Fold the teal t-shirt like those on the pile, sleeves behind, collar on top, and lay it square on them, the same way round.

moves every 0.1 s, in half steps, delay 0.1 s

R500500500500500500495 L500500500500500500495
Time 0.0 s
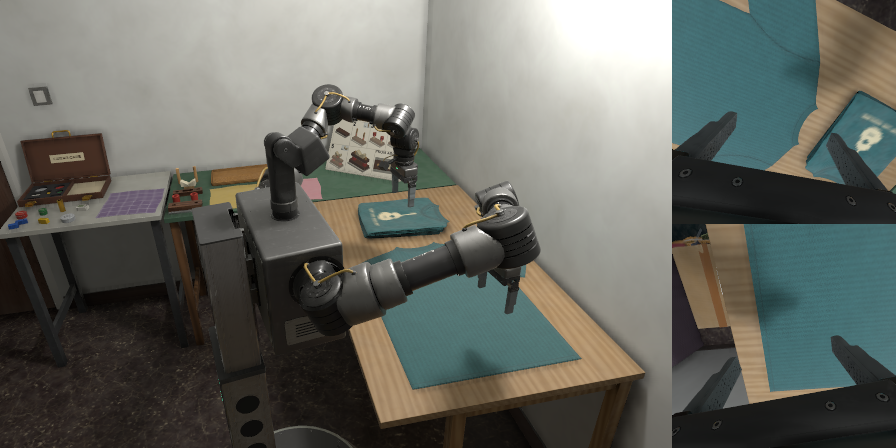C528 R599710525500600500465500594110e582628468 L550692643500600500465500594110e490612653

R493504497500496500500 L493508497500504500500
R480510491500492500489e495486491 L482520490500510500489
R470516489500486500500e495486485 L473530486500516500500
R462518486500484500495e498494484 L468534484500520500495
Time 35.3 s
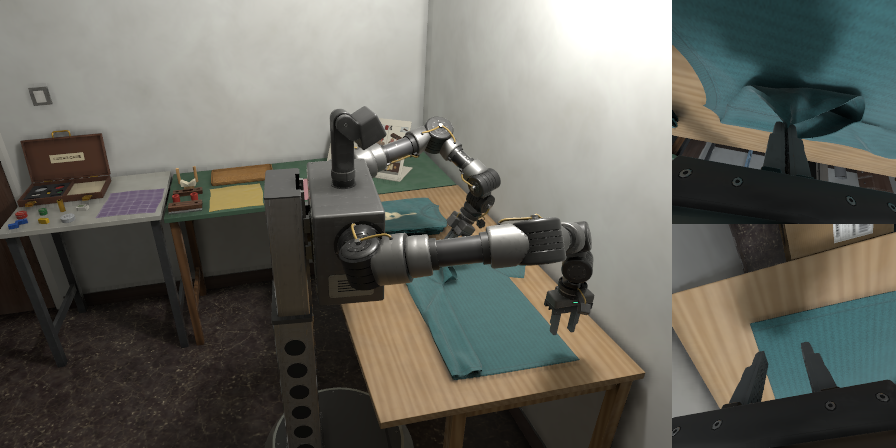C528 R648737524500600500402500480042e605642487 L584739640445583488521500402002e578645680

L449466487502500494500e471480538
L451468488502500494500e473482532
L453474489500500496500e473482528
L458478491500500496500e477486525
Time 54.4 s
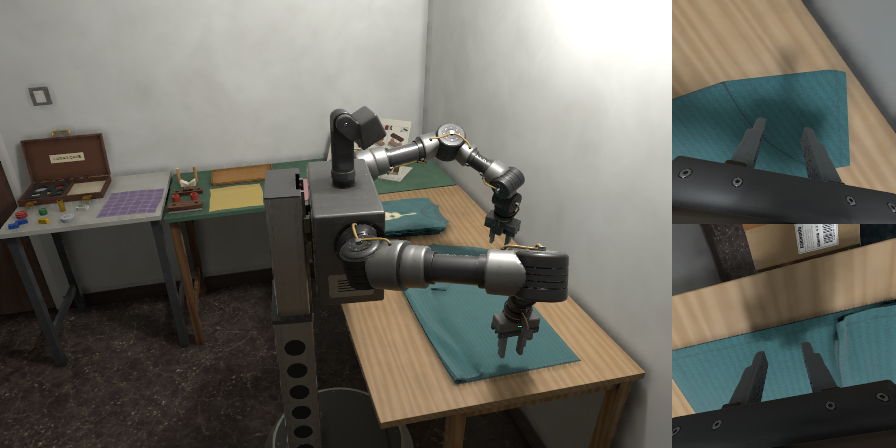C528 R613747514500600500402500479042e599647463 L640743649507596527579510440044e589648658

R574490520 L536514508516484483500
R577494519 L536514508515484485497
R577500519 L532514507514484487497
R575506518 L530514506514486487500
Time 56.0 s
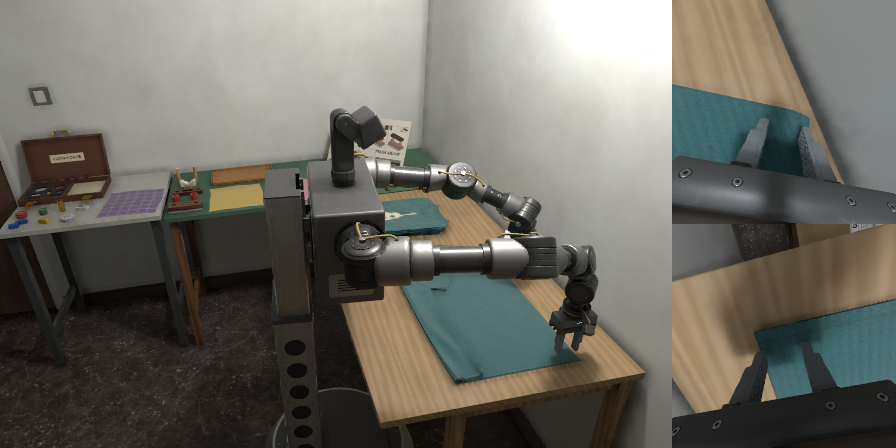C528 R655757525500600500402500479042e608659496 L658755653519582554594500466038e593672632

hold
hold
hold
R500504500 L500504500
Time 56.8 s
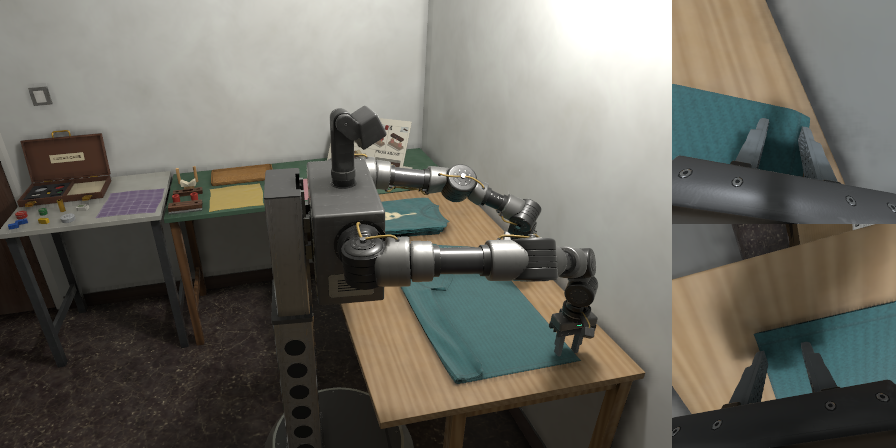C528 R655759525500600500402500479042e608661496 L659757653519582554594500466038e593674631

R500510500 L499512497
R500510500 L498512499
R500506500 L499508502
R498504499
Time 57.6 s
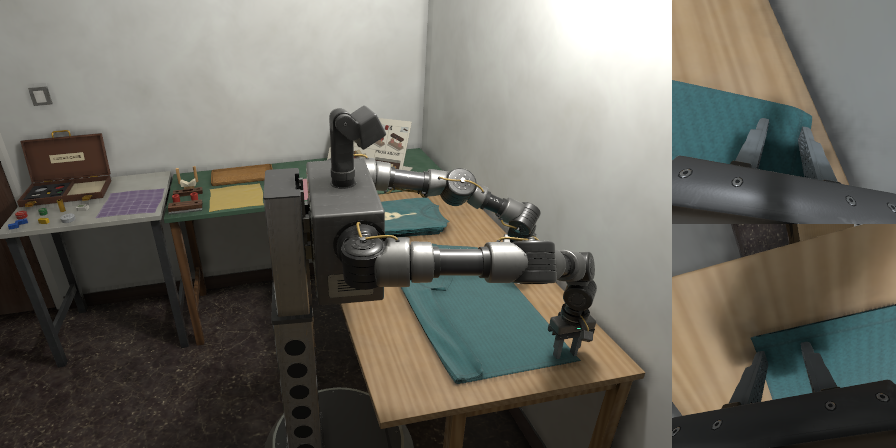C528 R655761525500600500402500479042e608662496 L659759653520582554594500466038e593676630

R494504500 L494504504499500502490
R494502500500500500490 L495504502499500502490e500506511
R494504500 L495504502
R494504498500500500495 L495504502
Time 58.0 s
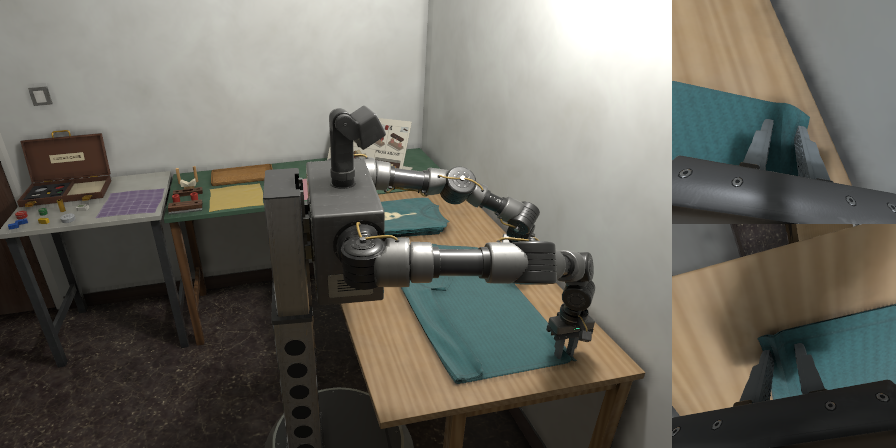C528 R654761525500600500402500479026e608662495 L658759653520582554594500466028e593676632

R494504498 L494504504500500500497
R494504498500500500495 L494504504500500500492
R493504497 L494504504
R494504498500500500495 L495504502499500502497
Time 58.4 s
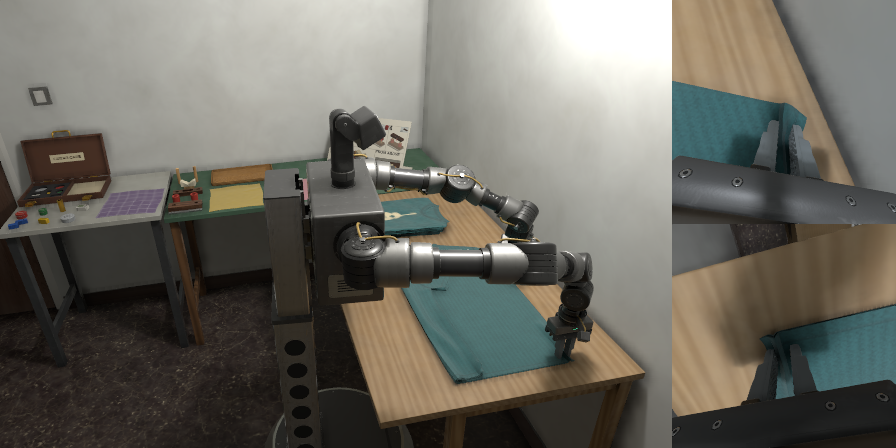C528 R653761525500600500402500479016e608661494 L657759654520582554594499466015e593675634

R494504500 L495504502
R494504500500500500494 L494504504499500502494
R492504499500500500494 L492504503500500500494
R493504497 L492502503
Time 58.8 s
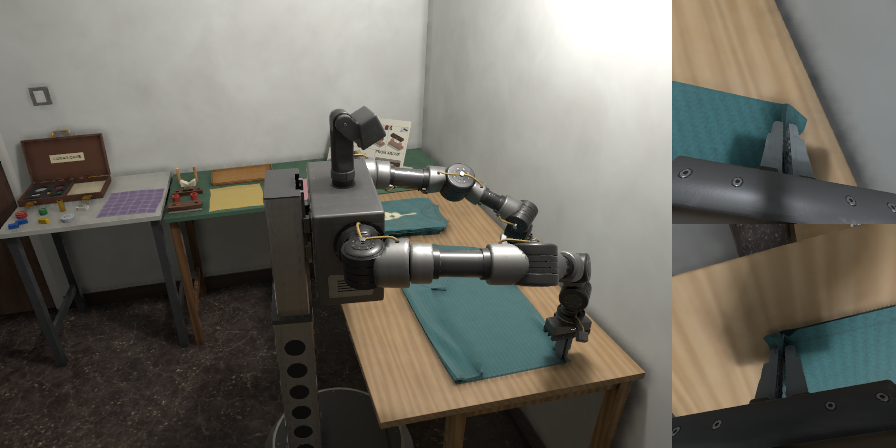C528 R651761525500600500402500479005e608661492 L656759654520582554594500466004e593674636

R494504498
hold
R498504499499500502490
hold
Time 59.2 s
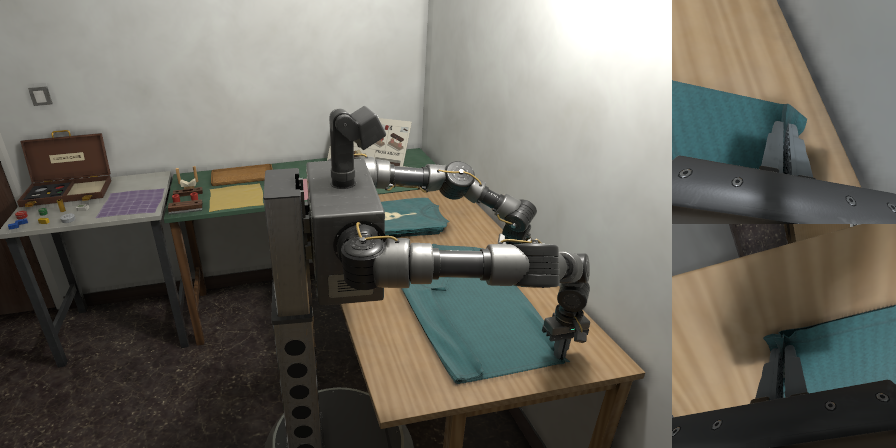C528 R651761525501600500402501479004e607661492 L655759654520582554594499466004e593674637

L499504502
hold
hold
R498496499501500498500 L497490501500496500500
R498490499 L497478501498492499500
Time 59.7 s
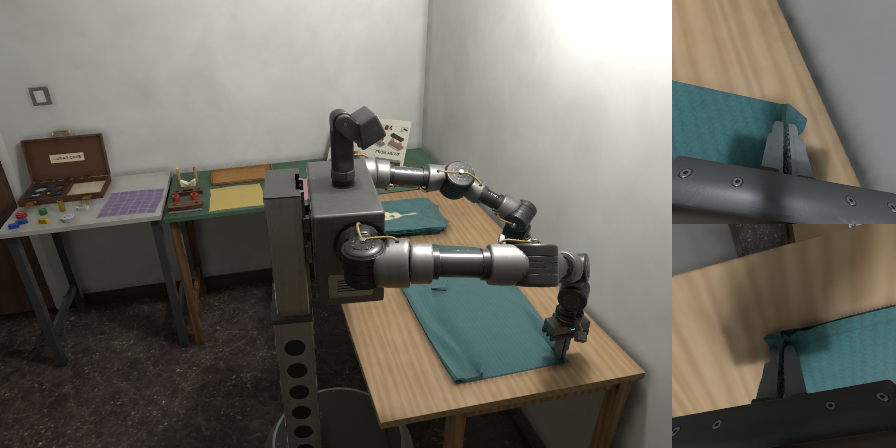C528 R650760525501600500402501479004e607660491 L655759654520582554594499466004e593673638

R498486499502500496500 L497466501499490497500
R496486498500500496500 L494462500500490496500
R496486498500500494500 L490462498500488496500
R496484498502502494500 L486460496498488495500
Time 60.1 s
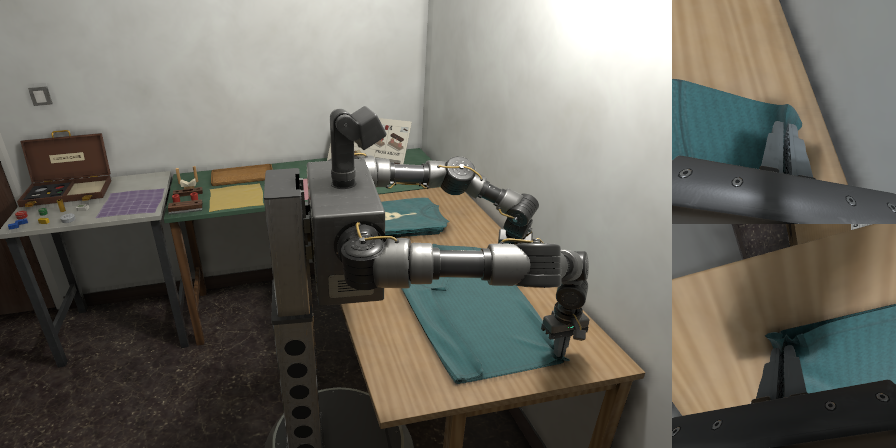C528 R650758524504600500402504479004e607658488 L654752654518582555596497474004e593668639

R496484498502500494500 L482458497498486495500e501462513
R492484499502500494500 L478456495500486496500e500452506
R490484498500500494500 L472454495500484496500e499450508
R488484497500500494500 L464454492498484495500e498448510
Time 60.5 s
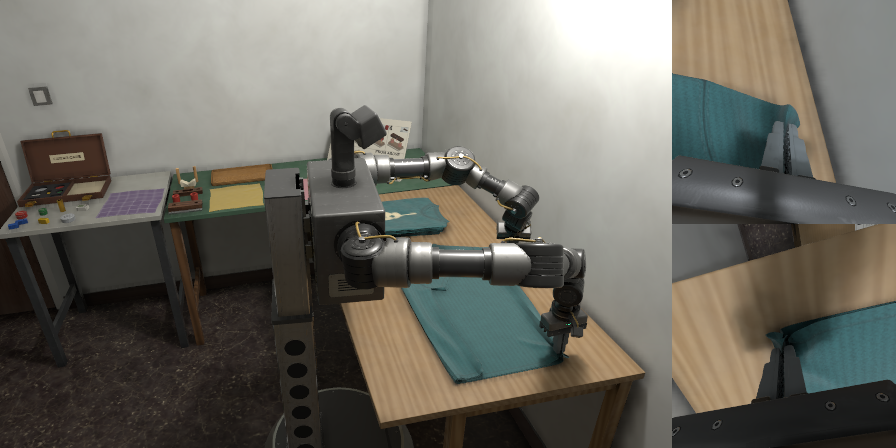C528 R648755524508600502403508479004e606655484 L649743653516582556598493483004e593660641

R488482497501500492500 L460454492498482495500e495444513
R486484498501500492500 L454456491500482496500e491436505
R484484497503500493500 L446456488500482494500e490432502
R480484496503500493500 L440458488500482494500e490438502
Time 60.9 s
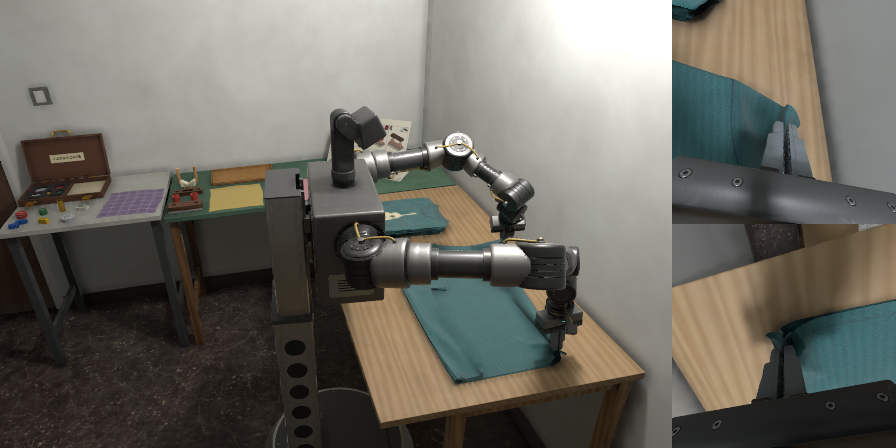C528 R646752524512599503403513479004e605653480 L642735652513582556599489494004e592650643

R478484495501500492500 L434462487500480494500e487436501
R478488495501500492500 L430468486500480494500e485438494
R476490494501500492500 L422472484500480494500e484436487
R474492494501500492500 L418476483500480494500e484438482
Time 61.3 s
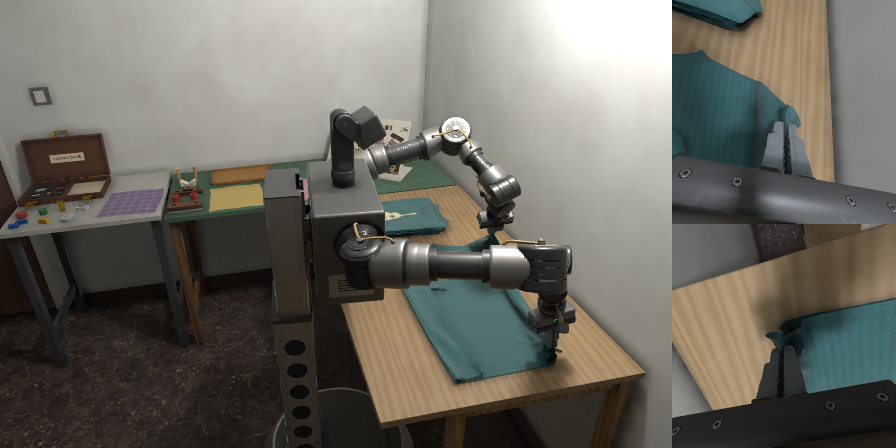C528 R641749523519598504404519479004e603650473 L626727648510581558598482508004e589634643

R474492494501500492500 L415482479500480494500e484444476
R474496494501500492500 L413488481500478494500e483448469
R474498495501500492500 L414496483500478494500e485460468
R472500495501500492500 L415500481500478494500e491476475
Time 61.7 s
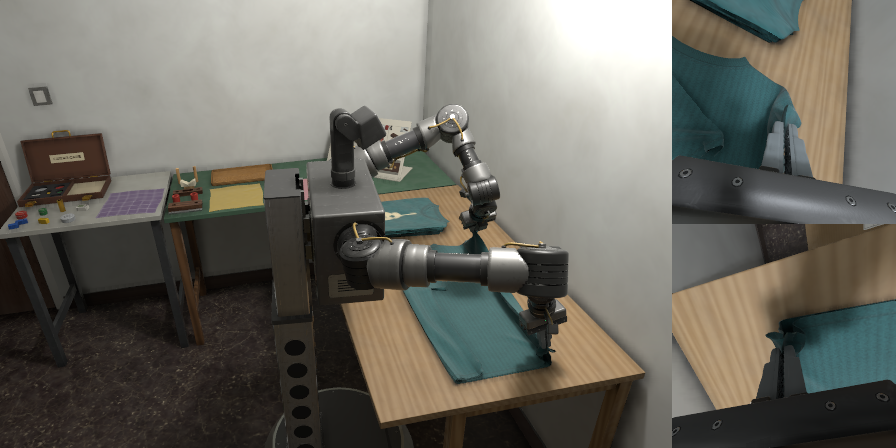C528 R636748521524597505405525479004e601650468 L609724645506580560595477522004e585624637

R472502495502500490500 L415508479502480494500e495484470
R474504495504500491500 L415514479502480494500e498492464
R476506494503500493500 L419520481502480494500e502504468
R477506493501500492500 L425524483502480494500e509518478
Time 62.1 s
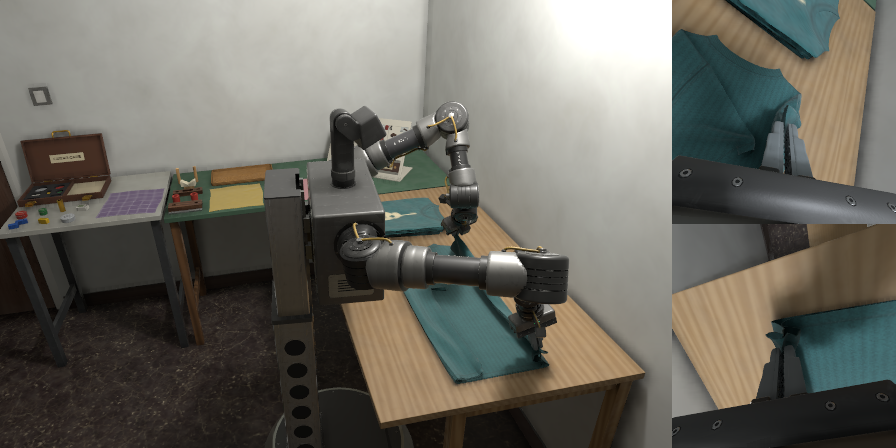C528 R631748520530595507407531480004e600650464 L592726641501578562590472534004e585622631

R478508495501500492500 L431530484502480494500e514528478
R481510499501500492500 L438534487502480494500e514534478
R484512497501500492500 L443538487502482494500e516540478
R484512497501500492500 L449538487502482494500e515544476
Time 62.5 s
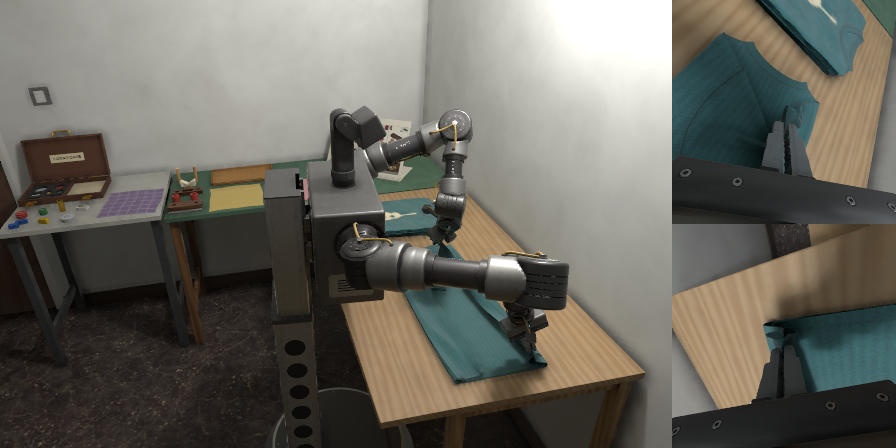C528 R627750520535593507409536480004e599652462 L581732638497578563584467544004e587626628

R486512496501500492500 L456538490502482494500
R488512497502500494500 L463538491502484496500
R494508500502500496500 L478524495
L492510499500496500500
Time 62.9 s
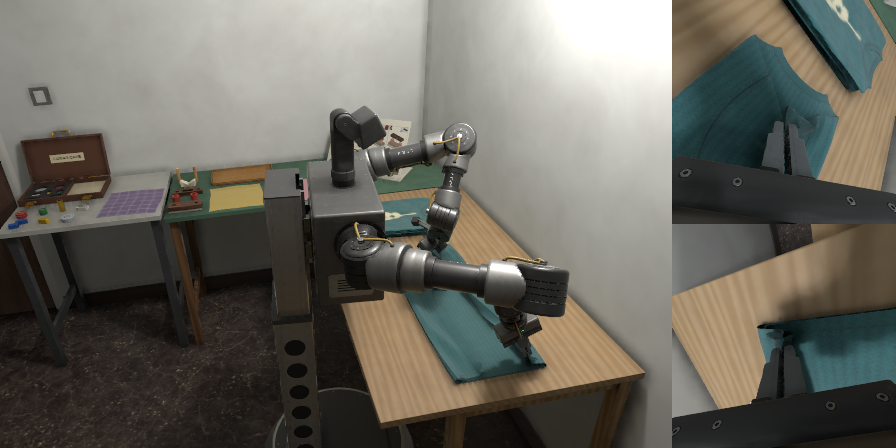C528 R624752519539592509410540481004e599655461 L572740636492577564577464553004e590637623

hold
hold
hold
hold
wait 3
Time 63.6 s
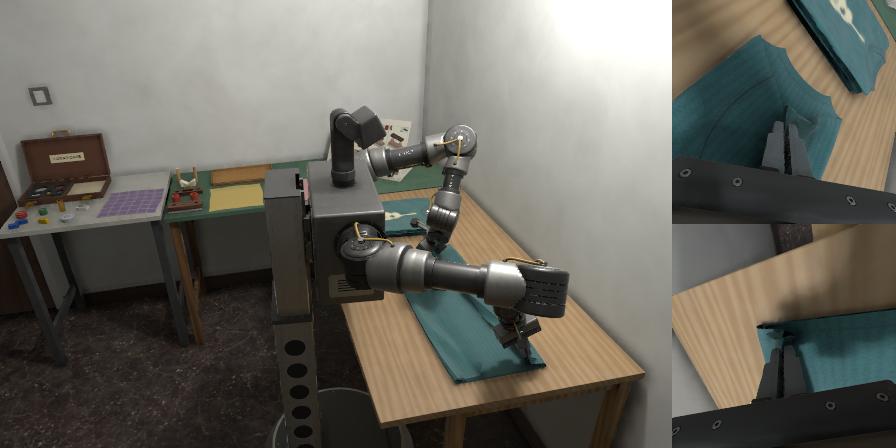C528 R624753519539592509411540481004e599655461 L572740636492577564577464553004e590637623

hold
R496504498502500496500 L490514498503494499500
R494510500500500494500 L482530497504490495500
R494514498500500494500 L480538496504488495500
R496512498500500494500 L484536496502488496500
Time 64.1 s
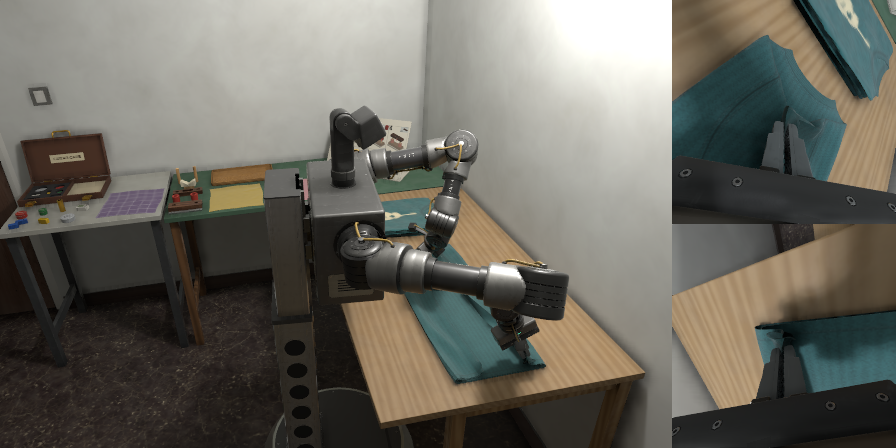C528 R624754519542590509412543481004e599657461 L569745635490575565573461557004e592643621

R496510500 L488536497502488496500
R496510500502500494500 L490534498502488496500
R497510501 L494530500503490497500
R498508499502500496500 L498524499503490497500
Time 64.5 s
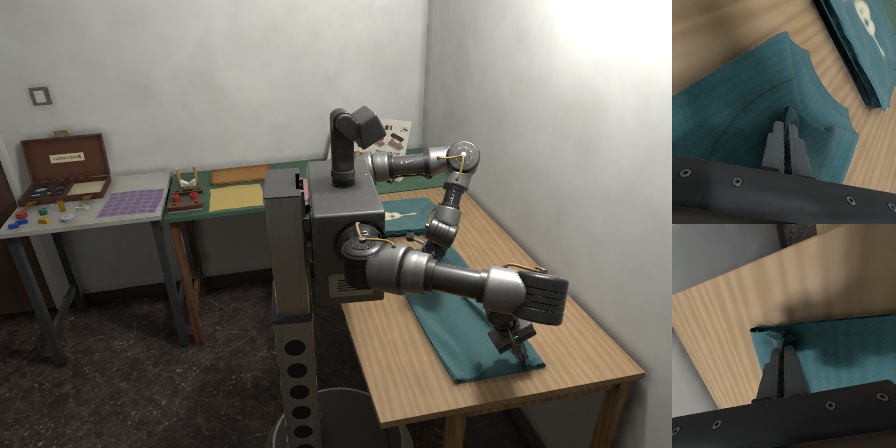C528 R623756519545589510413546481004e599660460 L567752635486575565567459562004e593650620

R500504500 L498514499
hold
R500500500
L500500500
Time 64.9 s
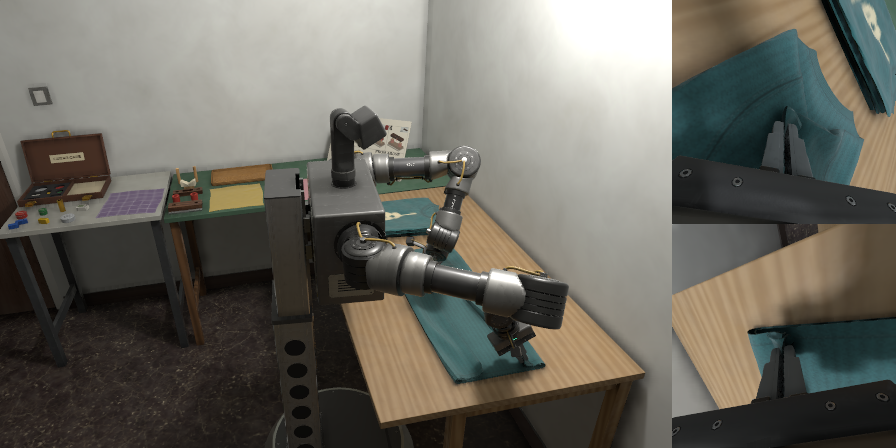C528 R623757519545589510413547481004e599660459 L567754635485574565565458563004e593652620

hold
L496500498497500501500
R500498500498500504500 L491500496496500505500
R496496500498500510513 L487500495492500510513
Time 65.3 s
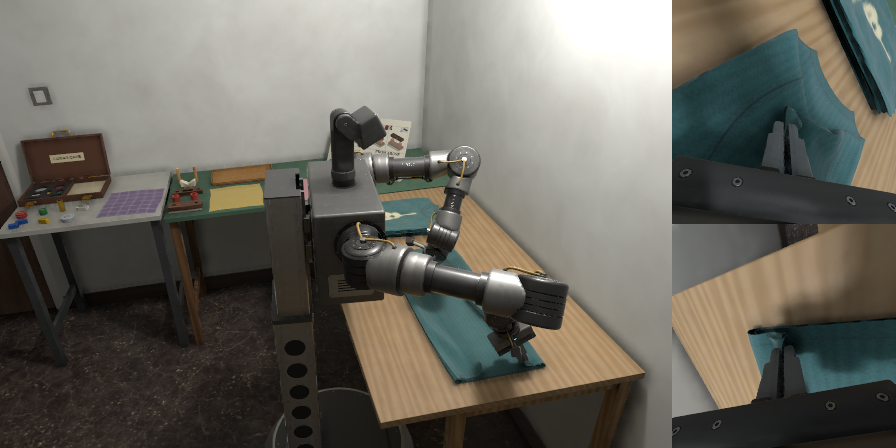C528 R623757518545589510413546481004e599660460 L566754635484575564566459564004e593652621

R489494500497500512500 L485502489487500514500
R484496497496500514521 L484502487484500517526e501484529
R482496497495500517500 L482502486481500518500e500484535
R478496495496500520513 L480500485481500520508e501494548
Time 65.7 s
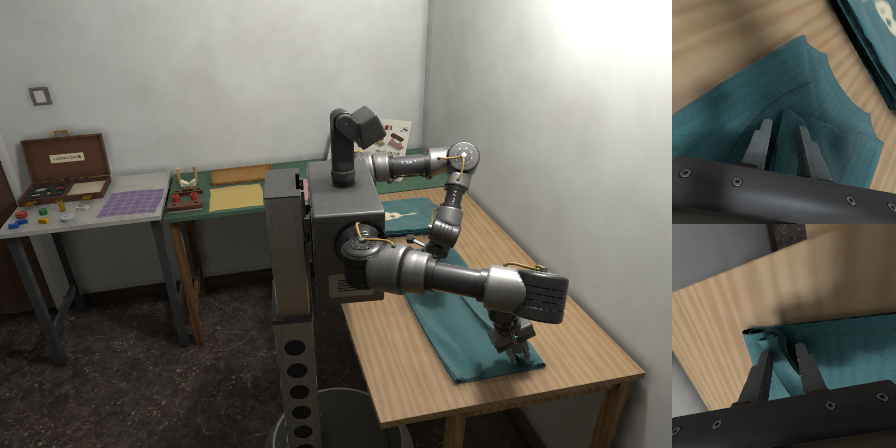C528 R620756518536593507409536480030e599657461 L563754632476579556569474567030e593650626

R476498494495500522500 L479500483481500520500e502510557
R478502495494500526500 L479502483481500518500e501518555
R478504495495500528500 L480504485481500518500
R477506497495500528500 L478504486484498517500
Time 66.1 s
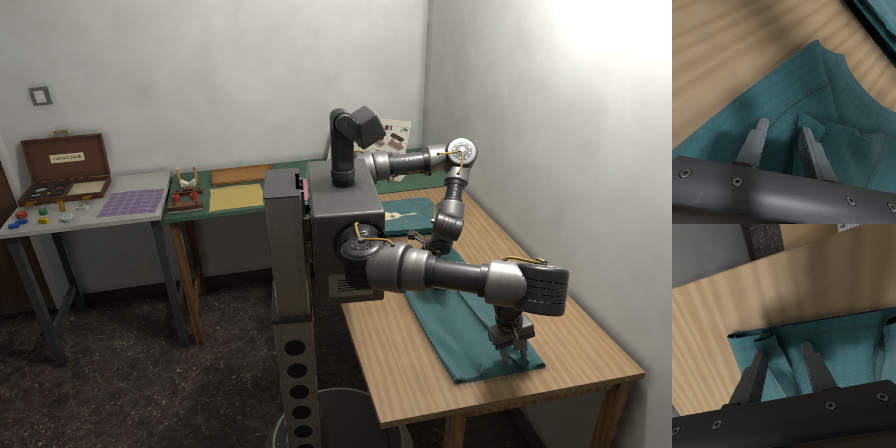C528 R616756517519598504404519479043e600655463 L559755629465582545572493569038e593652637

R474506494495500526500 L477502484488498512500
R474504495494500524500 L473500482491500511500
R470502494495500522500 L471500481492500510500
R470500494497500518500e502496510 L473498482493500506500
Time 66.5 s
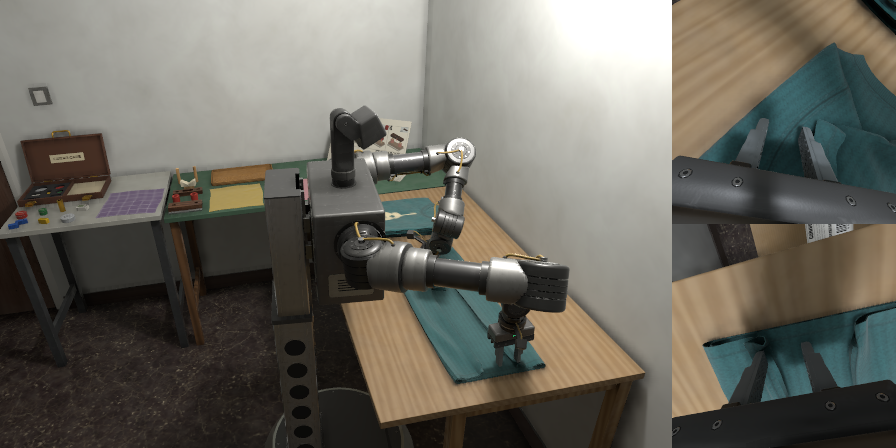C528 R610757516502600500402502479043e601655465 L554755625458582539572504570038e593654640

R468500493496500514500e501494503 L473496482
R468496493499500508500e498496499 L477490484
R468490493e496490494 L478478484
R473480493e493484486 L484464487
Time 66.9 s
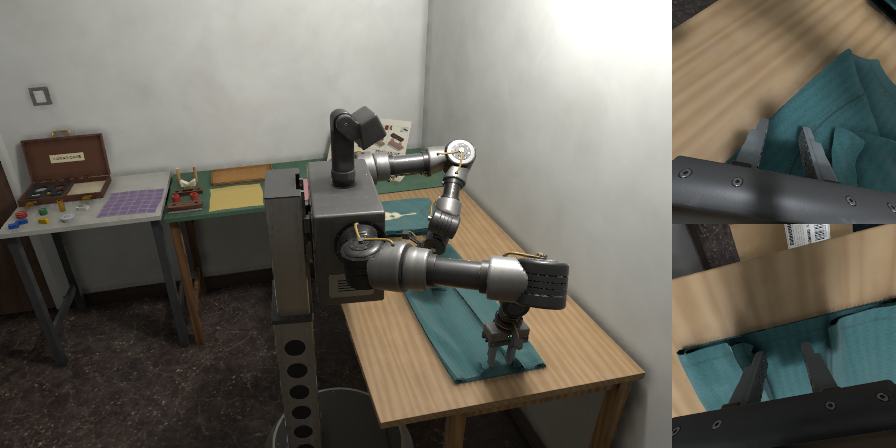C528 R604757514495600499402495479043e601653465 L549753622457582538572505569038e593654638

R474466495501500498500 L489454489
R476454496500500496500 L499448491
R480446496501500492500 L509444493
R484456497500500494500 L512456497
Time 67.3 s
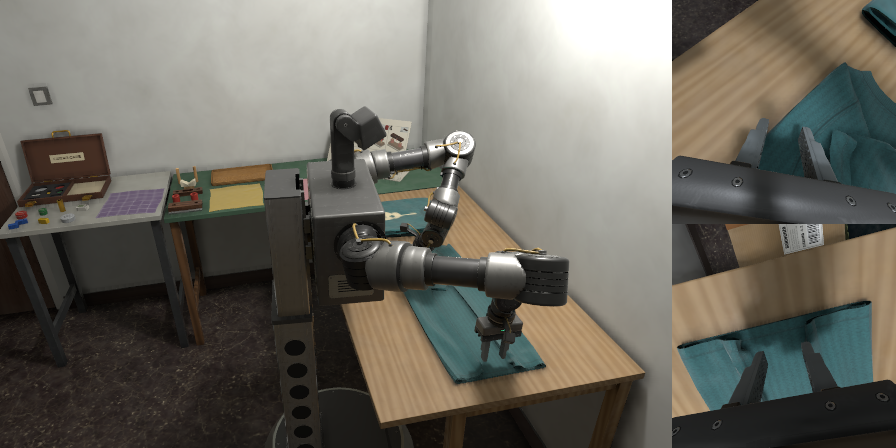C528 R599749514498600499402498479043e599649463 L548744620457582538572505569038e592648638

R492476499 L508478497
R498494499500500500500
hold
hold
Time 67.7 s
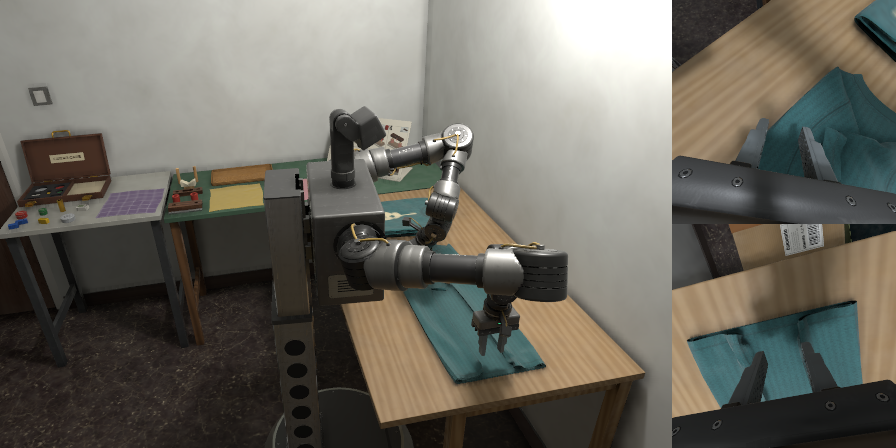C528 R598745513500600500402500479043e598645461 L550740619457582538572506570038e591642639

R498500506500494500500 L513500495498504499500
R497500512500488500500 L529498488494508498503
R497500516500484500500 L542498483493512497500
R497500516501482498500 L547500481492512499500e498482488
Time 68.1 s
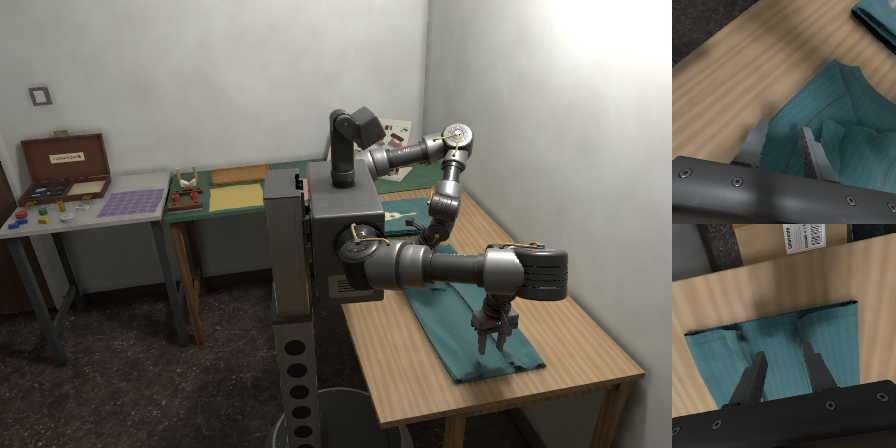C528 R598745515500600500404500472043e598645463 L555739617460584537575507566041e591641638

R497500518501480498500 L552500481490514498500e497482486
R496502520503478499503 L557500478489516495500
R495502522503476499500 L560502476489516495500
R494500524501476498500 L565502475488516497500
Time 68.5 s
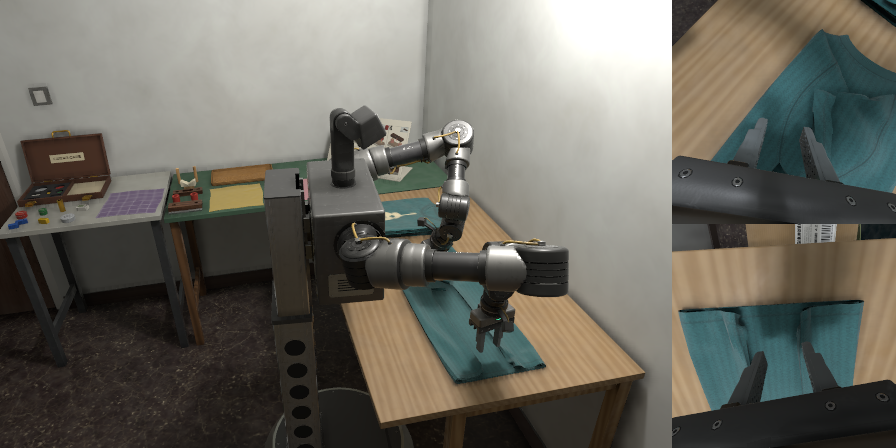C528 R597745519501600501409501458046e600646466 L566740613465587535582510557041e591638635

R496500524500474500500 L570502473486518496503
R495502526500472500500 L573502472485520494500
R495502528501470498500 L573502470485520494500
R493500527503470499500 L576504469485520494500e497490477
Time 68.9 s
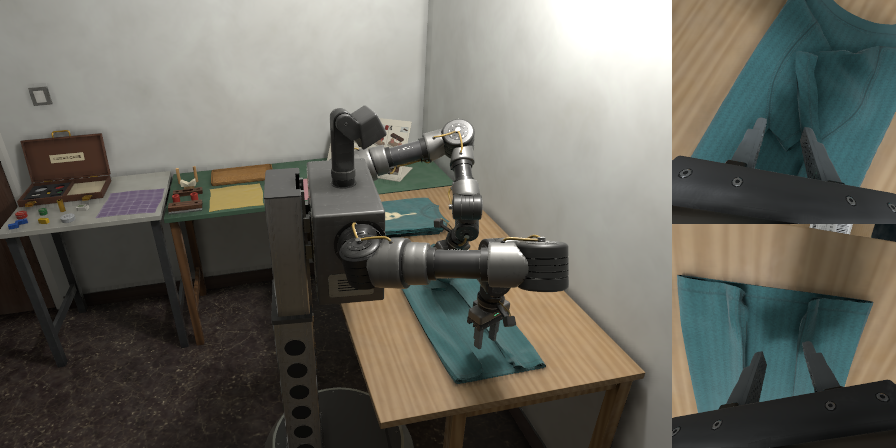C528 R596746524501600502418502443046e601646470 L579740608471591531588512546044e590637633

R493500527503470499500e506496526 L579504468484522496500
R495502528503468499503 L579506466484522496500
R494502530501468498500 L579506466483522493500
R494502530501470498500 L579508466483520493503
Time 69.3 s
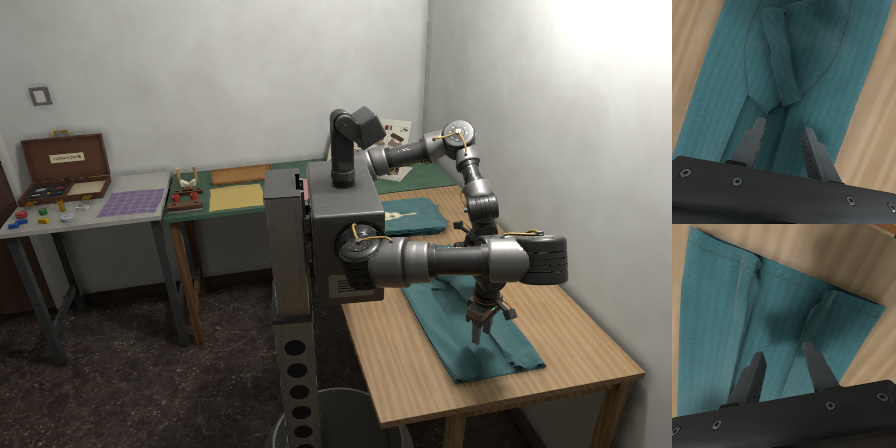C528 R595746530502600503434504425049e603646476 L597741601479595524595514529044e590636628

R495500528501470498500 L579508466485520494500e505520487
R495500528503470499500 L577508467484522496504e507526490
R495502526503470499500 L574508468484520496500e506528485
R495502526501470498500 L574510468485520494500e506532485
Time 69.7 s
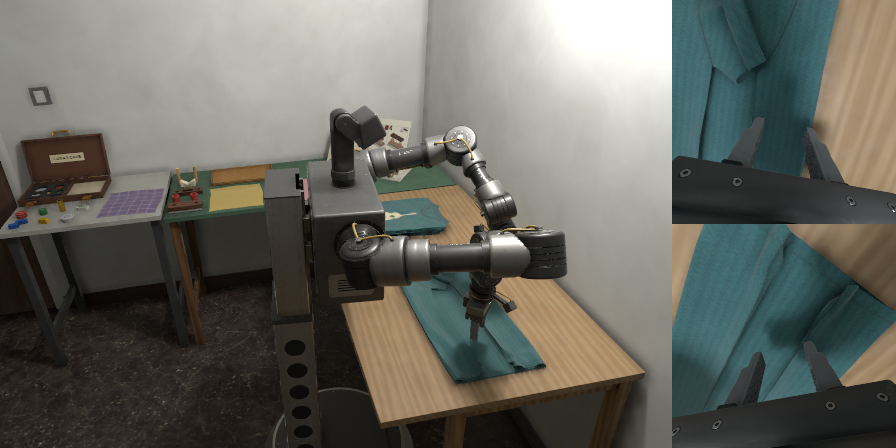C528 R593746536502600505452505413049e605646481 L613743594485598516598513513048e591640624

R495500526501472498500 L570510469485518494500e506534481
R494500526503474499503 L566510472487518495500e504532480
R494500524502476501500 L562508472487518495500e504536476
R496500520500478500500 L557508474489516495503e503536477
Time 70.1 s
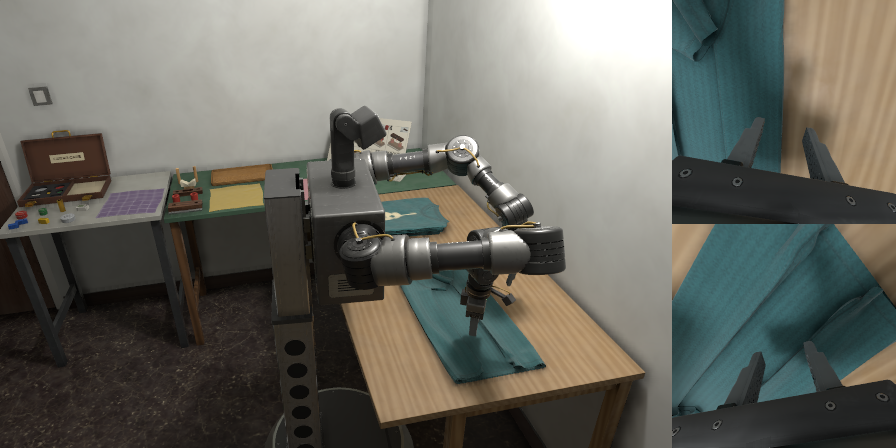C528 R592746541501600506469506405051e606647486 L627744588490599509599511499048e592647620

R496502520501478498500 L553510477489514495500
R495502517501480498500 L548510479491512496504
R496500516501484498500 L543508481491512496500
R497500512502486501500 L536506482493510497500
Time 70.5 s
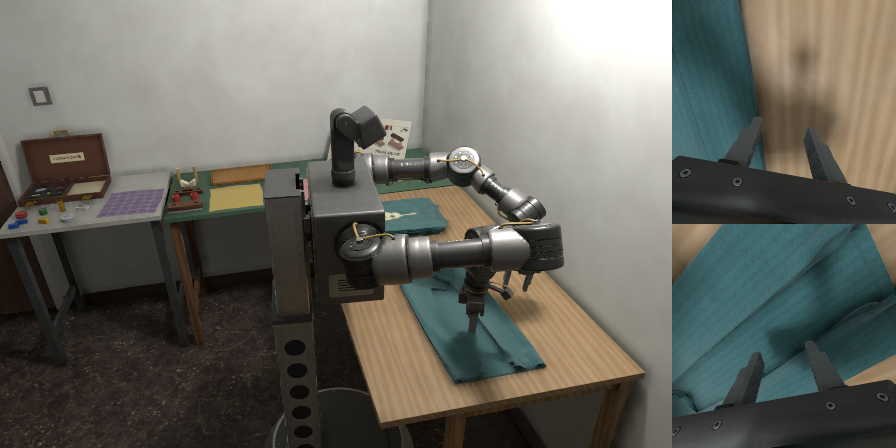C528 R592747544501600506482506402052e606647489 L636746584492600503599508490052e592652615

R499500508 L522502490
L509500495498502499500
L502500501
hold
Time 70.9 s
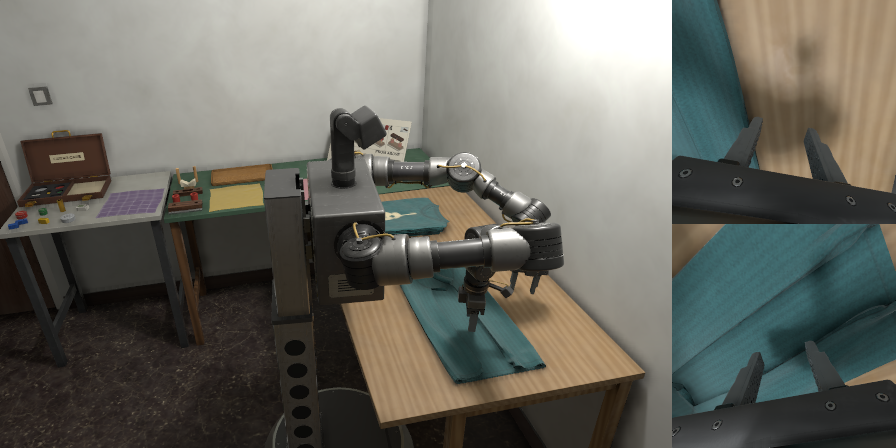C528 R592747545501600507486507401052e606647490 L640746582493600501599507486052e592655611

hold
hold
B500500499
B500500492
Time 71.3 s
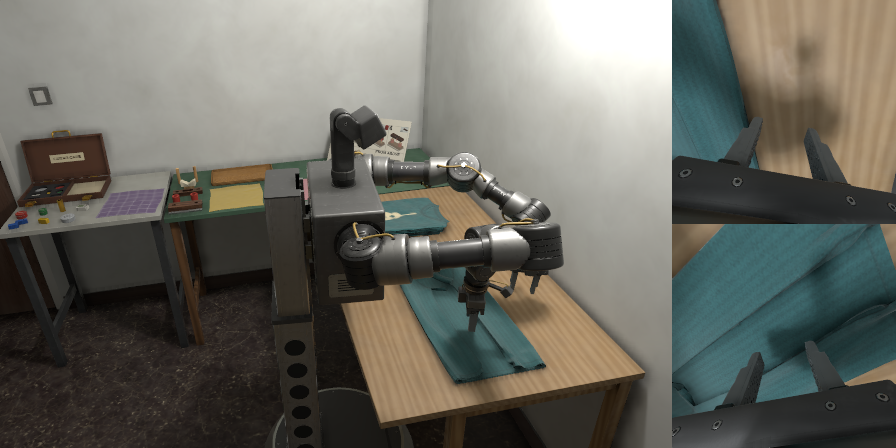C528 R591747545501600507486507401052e606647490 L640747583493600501599507486052e592655611

B500500477
L499500497 B500500461
R500500496 L499500493 B500500448
R498500495 B500500439
